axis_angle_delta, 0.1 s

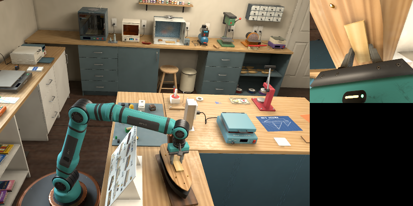R 757 -182 127, 0 0 -100, -98 -19 0, 43. Base. Camera 537 -1240 1127, 6 86 -51, 100 -4 6

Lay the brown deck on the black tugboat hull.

position: 0.1 0.0 -0.3; gripper: 3.4
base: 0.0 0.0 0.0
